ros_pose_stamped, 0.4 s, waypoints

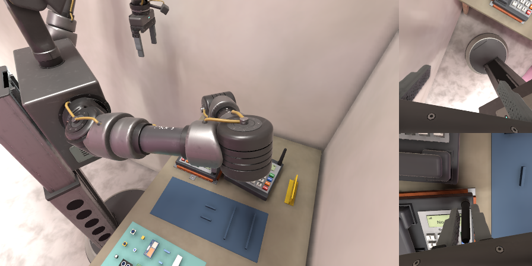R 389 -362 85, 0 0 -100, -78 -62 0, 20. L 376 70 395, 0 0 -100, -76 -65 0, 110. Base. Camera 74 -733 754, 39 58 -71, 82 -57 -1
right_pose: {position: {x: 0.3889, y: -0.3616, z: 0.0848}, orientation: {x: 0.901, y: -0.433, z: -0.001, w: 0.001}}
right_gripper: {position: 0.0204}
left_pose: {position: {x: 0.3756, y: 0.0700, z: 0.3946}, orientation: {x: -0.910, y: 0.416, z: 0.002, w: 0.000}}
left_gripper: {position: 0.1100}
base: {forward: 0.0000, left: 0.0000, turn_left: 0.000}

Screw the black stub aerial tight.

right_pose: {position: {x: 0.3890, y: -0.3619, z: 0.0844}, orientation: {x: 0.999, y: 0.045, z: 0.000, w: 0.002}}
left_pose: {position: {x: 0.3752, y: 0.0707, z: 0.3944}, orientation: {x: -0.912, y: 0.410, z: 0.001, w: 0.000}}
base: {forward: 0.0002, left: 0.0000, turn_left: 0.001}
